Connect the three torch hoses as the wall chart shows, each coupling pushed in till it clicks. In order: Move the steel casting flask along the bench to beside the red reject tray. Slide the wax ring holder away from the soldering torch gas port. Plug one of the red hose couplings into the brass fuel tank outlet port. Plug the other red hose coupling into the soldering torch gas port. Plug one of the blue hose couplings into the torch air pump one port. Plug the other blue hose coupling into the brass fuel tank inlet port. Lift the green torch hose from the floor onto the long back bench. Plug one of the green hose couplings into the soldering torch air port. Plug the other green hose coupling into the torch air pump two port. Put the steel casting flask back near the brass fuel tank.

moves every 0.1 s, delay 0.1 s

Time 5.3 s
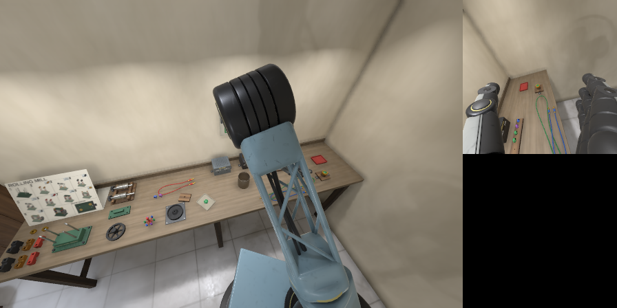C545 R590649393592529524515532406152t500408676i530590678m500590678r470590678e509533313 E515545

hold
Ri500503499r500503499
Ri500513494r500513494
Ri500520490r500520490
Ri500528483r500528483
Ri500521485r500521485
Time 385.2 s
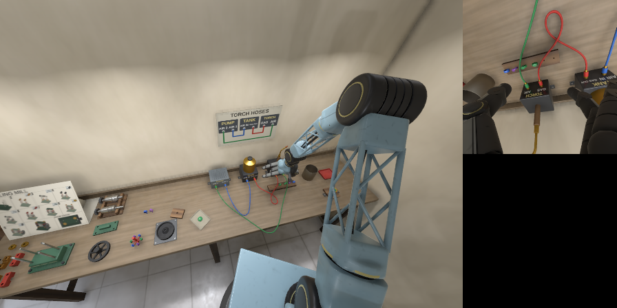C545 R590707412505596529401501512111t500431676i530624657m500566678r470625657e584542333 E515545

R556501516504506500500
R556502518507503500500
R557503519508501499500
R555504520509501499500
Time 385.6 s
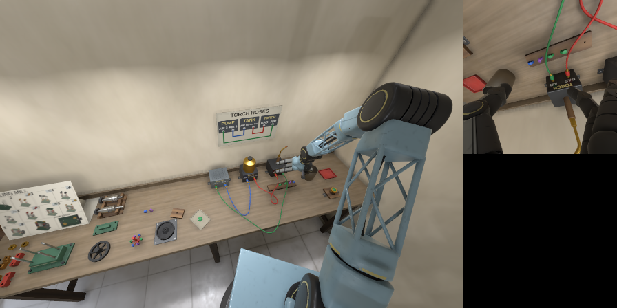C545 R615707419507594534402500521111t500431676i530624657m500566678r470625657e600547331 E515545

R553505521509500498500
R550505521507500498500
R545505520505500499500
R537504518
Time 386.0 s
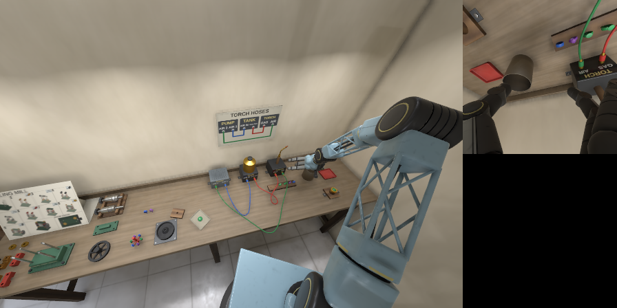C545 R638709428510590543402500521111t500431676i530624657m500566678r470625657e615556329 E515545

R531504515
R523502512e514514500
R516502509e508510501
R508501505501500499500e504505500
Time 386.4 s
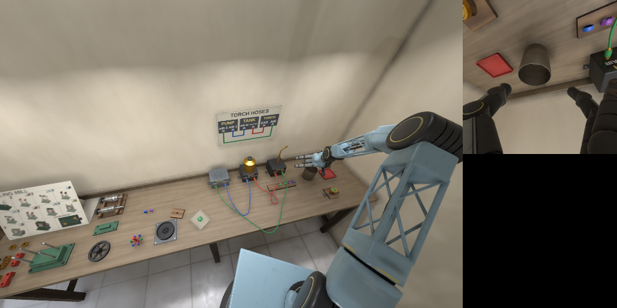C545 R652711434510589545402500521111t500431676i530624657m500566678r470625657e626564327 E515545

R503501501e501502500
Re499499500
hold
R500501500t500501500
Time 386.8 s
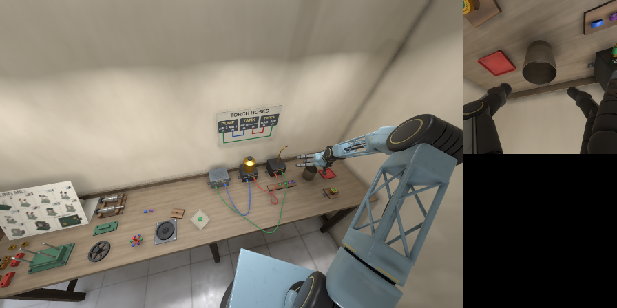C545 R654711435510588546402500521111t500431676i530624657m500566678r470625657e628566327 E515545

R501507501
R502514503
R502520504
R502524503
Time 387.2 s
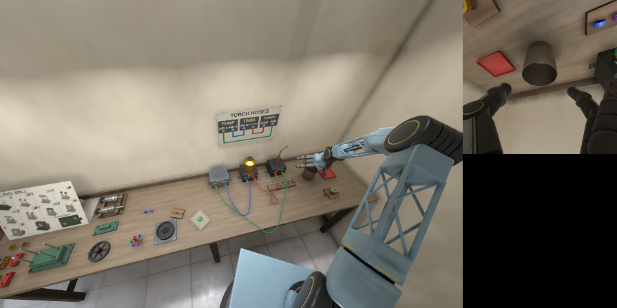C544 R655714436510588546402500521111t500432676i530624657m500566678r470625657e628568329 E515545

R502523502501500500500
R501521501
R501517501
R500514500
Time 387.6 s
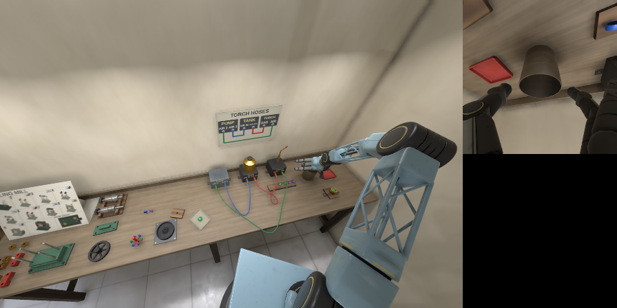C545 R655724437510588546402500521111t500432676i530624657m500566678r470625657e630575332 E515545

R500511500
R500508500
R500505500
hold
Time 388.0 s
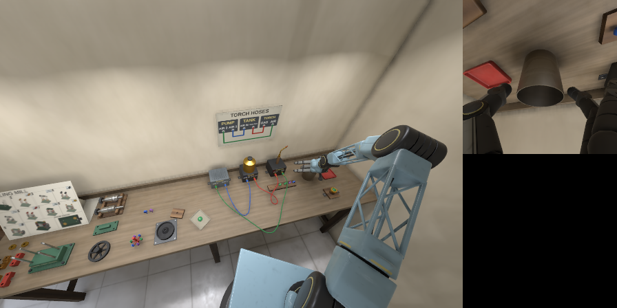C545 R655729437510588546402500521111t500432676i530624657m500566678r470625657e630579334 E515545

hold
Rt500502500m500498500
Rt500505500m500495500
Rt500508500m500492500
Rt500511500m500490500
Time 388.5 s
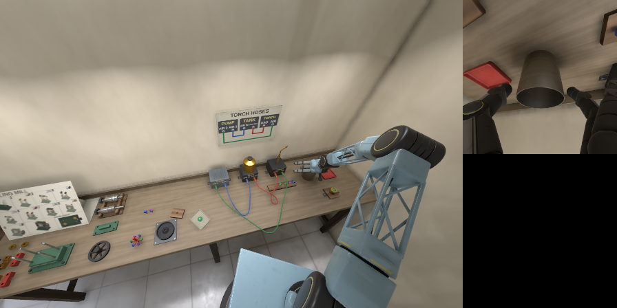C545 R655730437510588546402500521107t500433676i530624657m500564678r470625657e630579335 E515545

Rm500489500
Rt500507500m500495500
Rt500505500m500499500
Rt500494500m500498500
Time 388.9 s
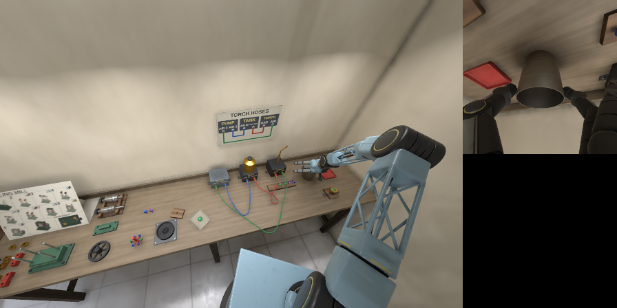C545 R655730437510588546402500521088t500443676i530624657m500554678r470625657e630579335 E515545

Rt500497500i500499501m500493500r500498502
Rt500501500i500495504m500487499r500495505
Rt500506500i500491508m500485499r500493506
Rr500492506
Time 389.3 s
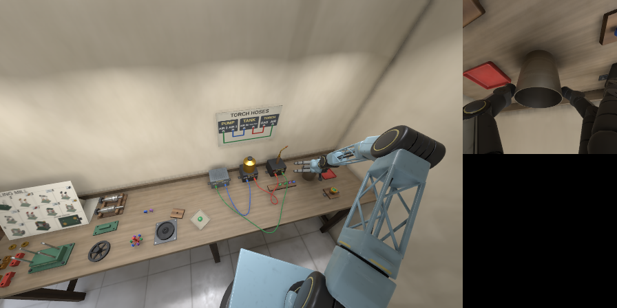C545 R655730437510588546402500521085t500441676i530621660m500550678r470622659e630579335 E515545

Rt500511500i500492506m500485499r500492506
R500499500i500492506r500492506
Ri500492505r500492505
Ri500493504r500492505
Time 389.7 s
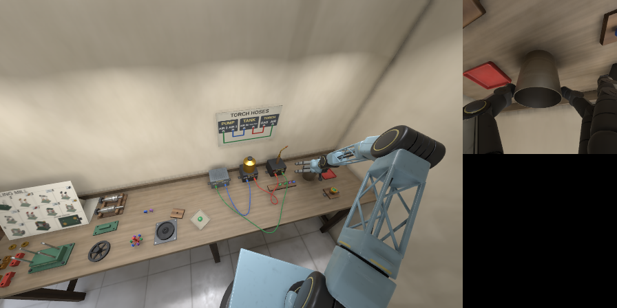C545 R655729437510588546402500521084t500442676i530611668m500549678r470612667e630579335 E515545

Rm500485498r500492505
Ri500494503r500492505
Ri500493504r500492505
Ri500493504r500494503
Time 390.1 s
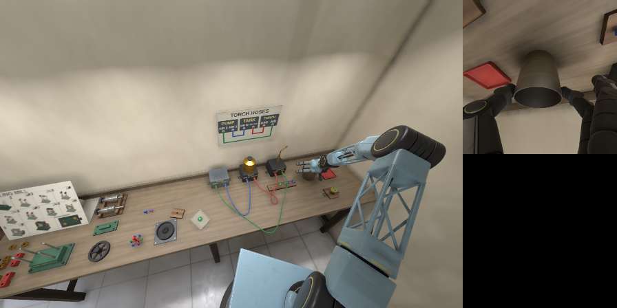C545 R655729437510588546402500521084t500442676i530603672m500549678r470602673e630579335 E515545

R499499500
hold
Ri500498501r500498501
hold
hold
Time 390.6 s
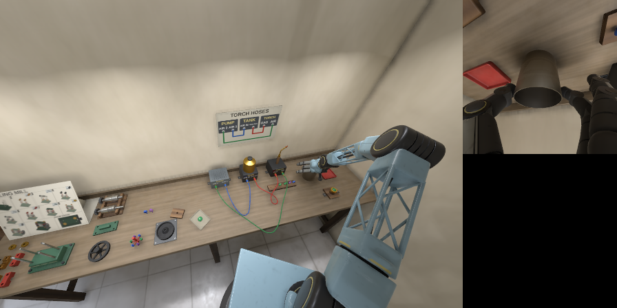C545 R655729437510588546402500521083t500442676i530598675m500549678r470597676e629579335 E515545

R500491500
R499482499
R497473498
R493468495
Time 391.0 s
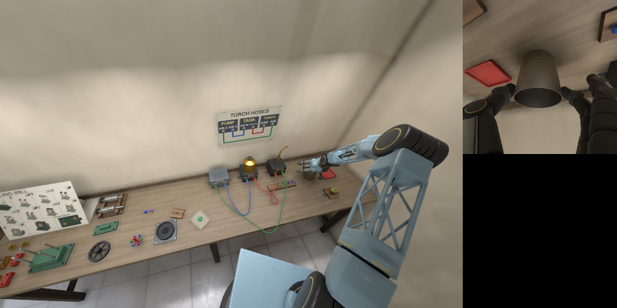C545 R655726437510588547402500521083t500442676i530597676m500549678r470596676e629577333 E515545

R482466488
R471469481
R461475477500498500500
R456482476499497500500
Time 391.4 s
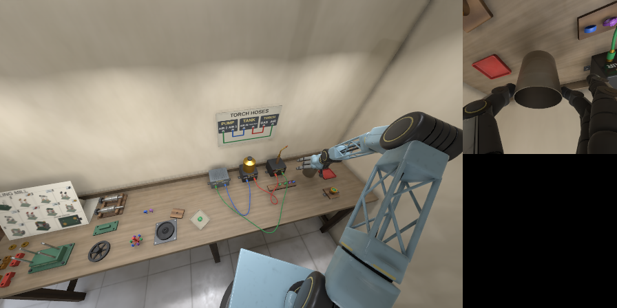C545 R648713433510588547402500521083t500442676i530597676m500549678r470596676e623563330 E515545

R453487476499497500500
R451490478499498500500
R450493479499498500500
R449496480499497500500
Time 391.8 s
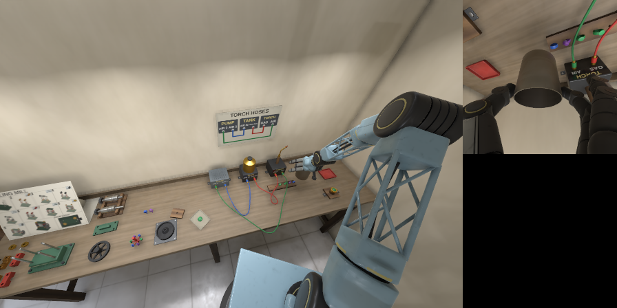C545 R628707423509588547402500518083t500442676i530597676m500549678r470596676e607550329 E515545

R449498482499497500500
R449498483500497500500
R448499484500497500500e459489504
R448500483499497500500
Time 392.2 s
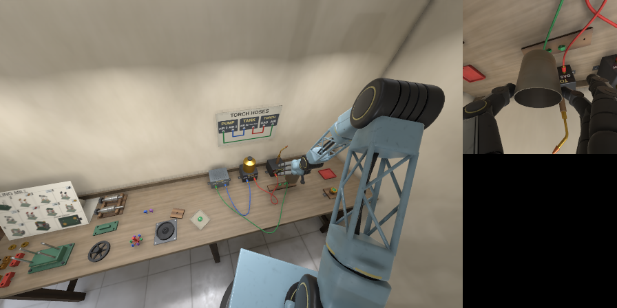C545 R606706415507588547401500514083t500442676i530597676m500549678r470596676e588542332 E515545

R449500484499497500500
R449500484
R448501484500498500500
R448500484500497500500
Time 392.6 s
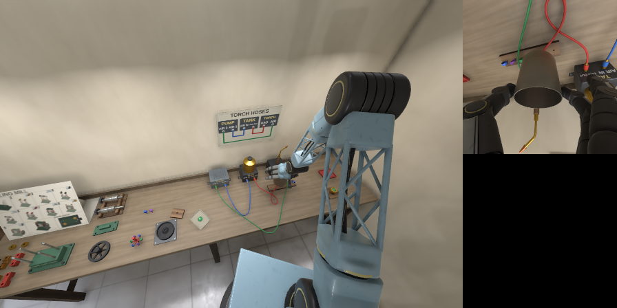C545 R584706409505588547401500510083t500442676i530597676m500549678r470596676e569539333 E515545

R449500484500497500500
R449500484500497500500
R448501484499497500500
R448501484499497500500
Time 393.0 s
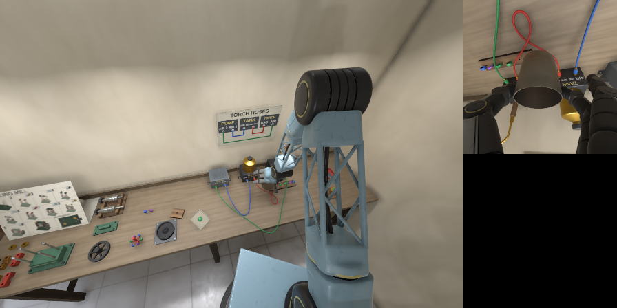C545 R561707402503588548400500506083t500442676i530597676m500549678r470596676e550537332 E515545

R450503483500497499500
R451505484500497500500
R455508484500498500500
R460510485500498500500e465508495
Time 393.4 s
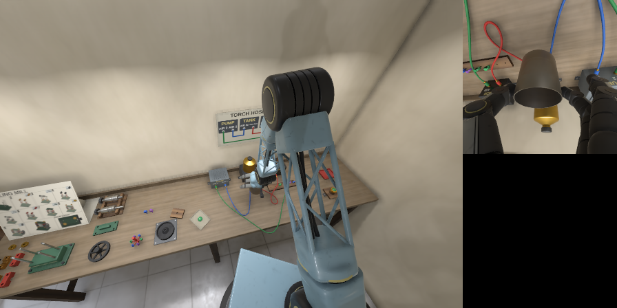C545 R539709396501588547400500501083t500442676i530597676m500549678r470596676e531538329 E515545

R465513486e469511498
R470516488500499500500e472513501
R478518491e476516504
R484519494e482517508
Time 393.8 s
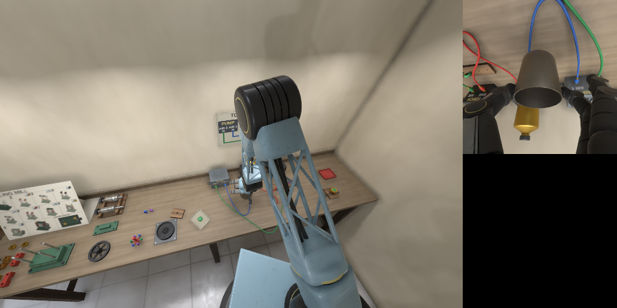C545 R524715390500588547400500500083t500442676i530597676m500549678r470596676e517542328 E515545

R491519496
R496518497
R499514499
R500510499
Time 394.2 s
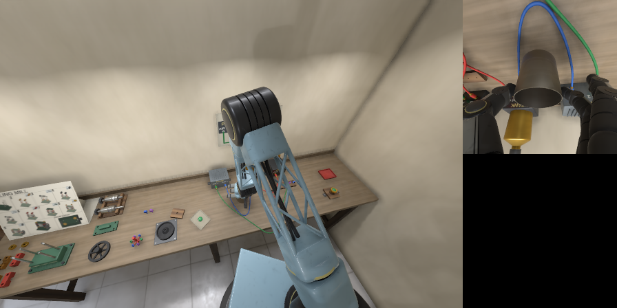C545 R519723388500588547400500499083t500442676i530597676m500549678r470596676e510550332 E515545

hold
hold
hold
hold
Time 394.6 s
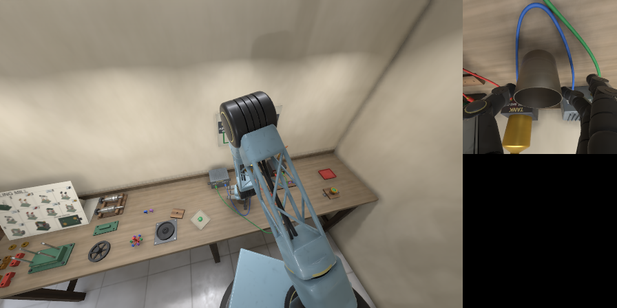C545 R519726388500588547400500499083t500442676i530597676m500549678r470596676e510552334 E515545

R500500499
R501502499
R501503499
R501504500
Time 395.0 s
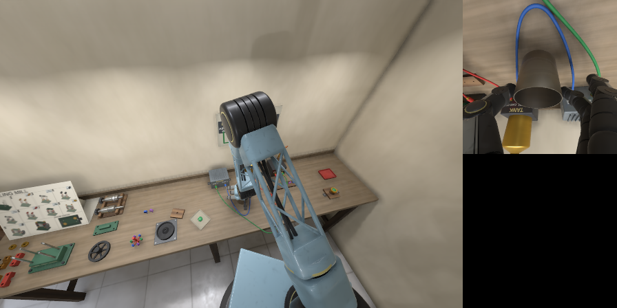C545 R519727388500588547400500499083t500442676i530597676m500549678r470596676e510553334 E515545

R501504499
R501503499
R500503499
R500503500
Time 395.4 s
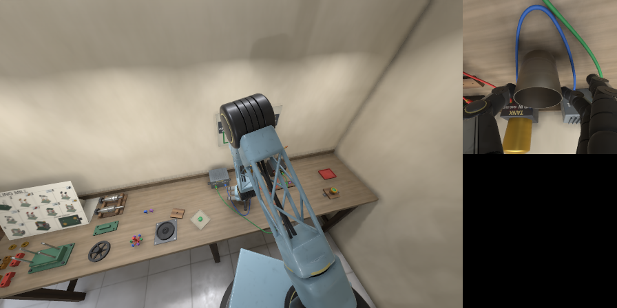C545 R519729388500588547400500499083t500442676i530597676m500549678r470596676e509555336 E515545

R500502500
R500499499
hold
R499499500
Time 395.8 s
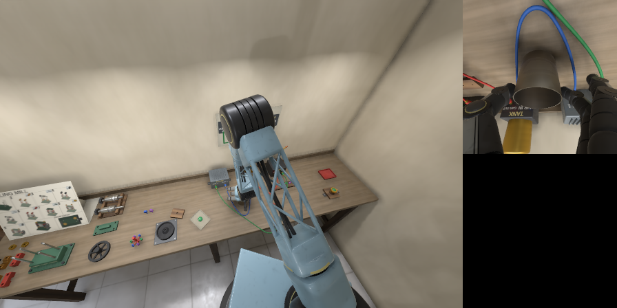C545 R519730388500588548400500499083t500442676i530597676m500549678r470596676e509555336 E515545

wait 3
R500500500t500507500m500490499
Rt500502500m500497500
Rt500499500m500501500
hold
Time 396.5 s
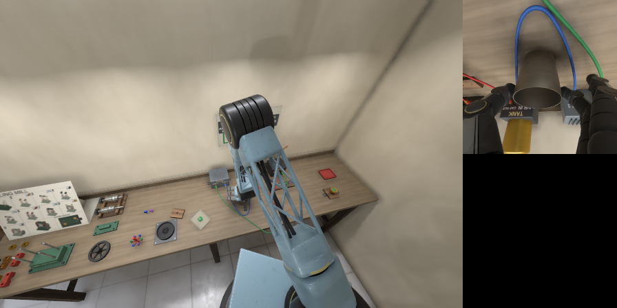C545 R519730388500588547400500499085t500441676i530597676m500549678r470596676e509555336 E515545

Rm500501500
Rt500499500m500501500
Rt500497501m500504500
Rt500488501i500510494m500509500r500511494
Rt500480500i500516490m500515500r500517490
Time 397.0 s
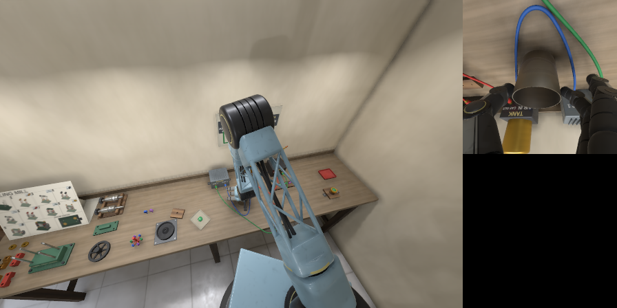C545 R519730388500588548400500499091t500437677i530597676m500552678r470596676e509555336 E515545

Rt500481499i500520487m500518500r500520487
Ri500517488m500514500r500516489
Rt500495499i500512491r500513491
R501498500i500507494r500508494
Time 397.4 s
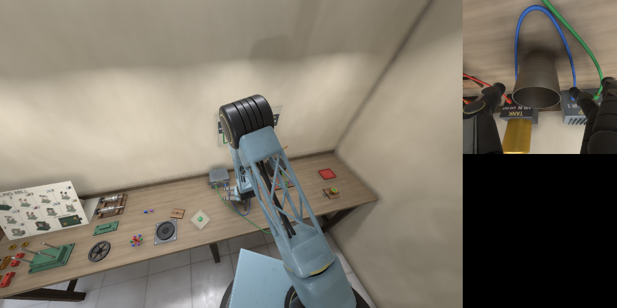C545 R519730388500588548400500499130t500417677i530619662m500571678r470618662e509555336 E515545

R501491499t500501500i500504497r500504496
R500483498t500502500i500502498m500501500
R500475497i500501499r500502498
R501469495499500500500t500502500r500503497
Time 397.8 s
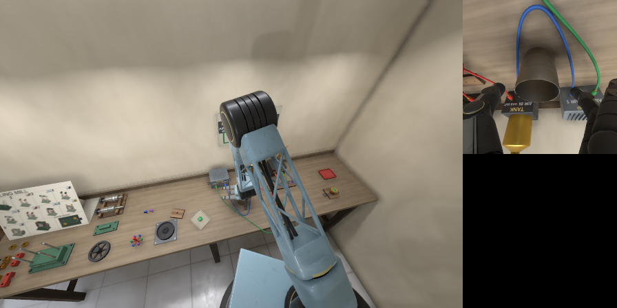C545 R519725388500588548400500499130t500419676i530624658m500572678r470620661e510552334 E515545

R501463492498500500500t500503500r500503497
R501460489497500500500r500505496
R500462487497500500500t500503500i500503497
R500466486t500503500r500505496
